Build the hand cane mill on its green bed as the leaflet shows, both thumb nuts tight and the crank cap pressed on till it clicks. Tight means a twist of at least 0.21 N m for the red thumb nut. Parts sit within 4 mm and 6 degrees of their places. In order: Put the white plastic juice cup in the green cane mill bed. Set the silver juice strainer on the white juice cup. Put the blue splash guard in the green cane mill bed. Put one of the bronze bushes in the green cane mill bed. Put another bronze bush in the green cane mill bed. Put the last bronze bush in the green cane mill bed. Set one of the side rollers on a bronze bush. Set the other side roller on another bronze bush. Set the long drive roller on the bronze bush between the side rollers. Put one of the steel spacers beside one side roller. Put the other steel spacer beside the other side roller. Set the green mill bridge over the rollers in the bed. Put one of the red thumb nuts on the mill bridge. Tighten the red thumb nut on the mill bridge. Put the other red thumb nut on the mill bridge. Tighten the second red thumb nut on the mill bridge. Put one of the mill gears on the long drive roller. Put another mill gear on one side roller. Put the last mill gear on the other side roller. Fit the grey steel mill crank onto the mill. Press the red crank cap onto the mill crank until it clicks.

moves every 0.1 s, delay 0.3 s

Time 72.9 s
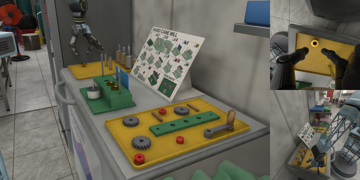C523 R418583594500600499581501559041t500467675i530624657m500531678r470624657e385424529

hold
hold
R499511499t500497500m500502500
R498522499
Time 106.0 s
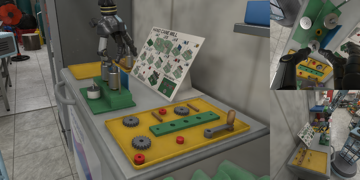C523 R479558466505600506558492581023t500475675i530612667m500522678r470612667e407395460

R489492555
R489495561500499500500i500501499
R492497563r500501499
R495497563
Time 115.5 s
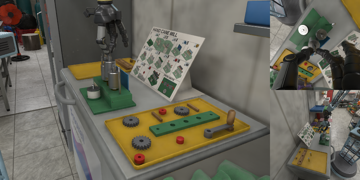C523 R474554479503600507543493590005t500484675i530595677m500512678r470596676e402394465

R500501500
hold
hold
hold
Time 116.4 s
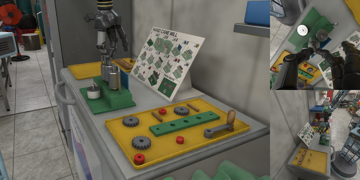C523 R474557479503600507543492590005t500484675i530595677m500512678r470596676e404395466

hold
hold
R500500500t500518492m500472485r500499501
Rt500506498m500490496r500499500
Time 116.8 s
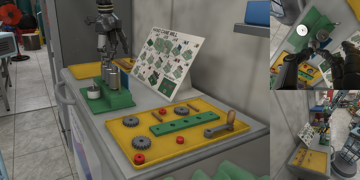C523 R474559479503600507543492590005t500484675i530595677m500512678r470596676e406396466

Rt500499500m500500501r500500499
R499499500m500501500r500501500
Rt500500499r500501500
Rt500500499m500500499
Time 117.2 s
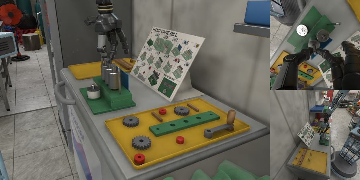C523 R474559479503600507543492590007t500483676i530595677m500513678r470595676e406396466

R499498500t500498499m500502499
R500495500t500493500i500510495m500508499r500509495
R500489500t500492500i500517491r500518490
R500483500t500496500i500519489m500505500r500520488
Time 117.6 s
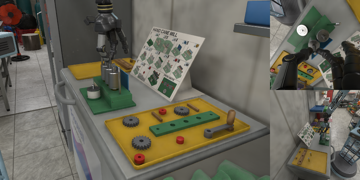C523 R474559479503600507543492590011t500481675i530595677m500515678r470596676e405395466

R500478500i500516489r500517488
R500477502500501500500i500512491m500500501r500511491
R499481512500503500500i500509492r500508494
R497487526500505500500i500506495
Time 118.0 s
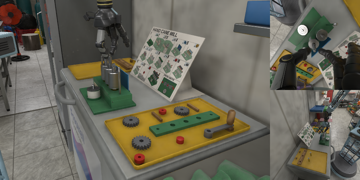C523 R474553479504600507543492590024t500475675i530615665m500522677r470616664e401393464

R495495541500508500500i500503497
R494502551500510500500t500501501i500504496e494505529
R494506557500511500500e496509535
R494507560500511500500i500504496e497510535
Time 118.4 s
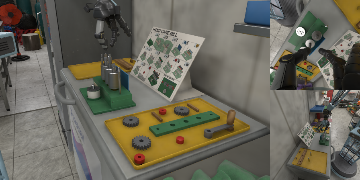C523 R473547486504600507548492587024t500475675i530622660m500522678r470624657e396391465

R493507559500511500500e497511533
R493507558500512500500
R493507559500512500500r500500499
R493507559501511499500
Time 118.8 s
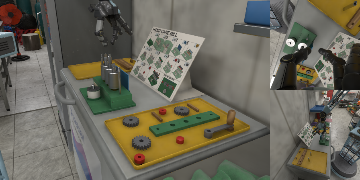C523 R470550513505600506563492577023t500476676i530622660m500522678r470624657e394395482

R493508559501511499500r500501499
R493507559501511500500
R494507559501511500500
R494508558501511499500
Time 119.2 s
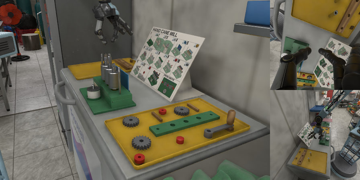C523 R468553538506600505576492565023t500476676i530622659m500522678r470624657e391402497

R493512557501511499500
R494517554501511499500
R496526542500508500500
R497532527500505500500e501527529
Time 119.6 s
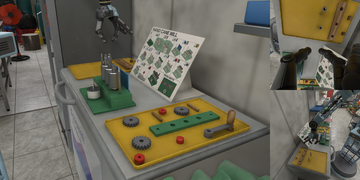C523 R465556563507600504585492551023t500476676i530622659m500522678r470625657e388411513

R499532513
R500526504502501499500
R501515499
hold
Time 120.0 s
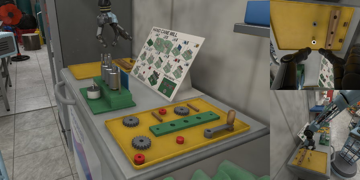C523 R464569577507600503590492544023t500476676i530622659m500522678r470625657e388422526

hold
hold
hold
R499507499t500499500m500501500
